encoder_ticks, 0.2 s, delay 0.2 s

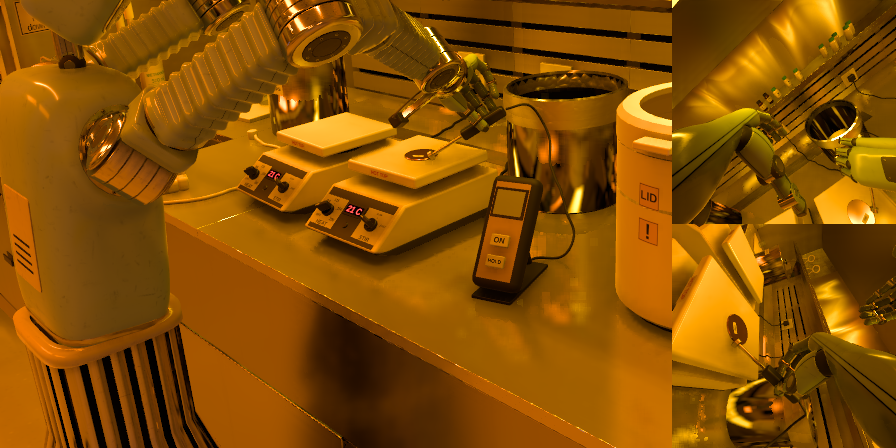R joints -42 137 36 103 -8 3 90, 608 -227 180, 51 -27 -82, 58 81 9, 12, tips 16 75 125, 24 103 126, 6 103 127, -11 103 122, -28 102 106. L joints 114 19 -44 68 48 -105 59, 586 -117 373, 0 0 -100, -100 0 0, 108, tips 16 -23 126, 25 -155 127, 6 -155 127, -11 -156 122, -28 -156 103. Torso joints 381. Camera -377 -1237 589, 52 77 -37, 80 -59 -11
1574,3605,2459,3220,1955,2086,3068,12,16,75,125,24,103,126,6,103,127,-11,103,122,-28,102,106,3346,2263,1552,2821,2599,852,2719,108,16,-23,126,25,-155,127,6,-155,127,-11,-156,122,-28,-156,103,381

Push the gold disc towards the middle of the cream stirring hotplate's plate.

1579,3621,2457,3230,1962,2068,3074,0,18,92,118,23,90,123,7,97,125,-11,100,122,-28,102,106,3346,2263,1553,2821,2599,852,2719,108,16,-23,126,25,-155,127,6,-155,127,-11,-156,122,-28,-156,103,381
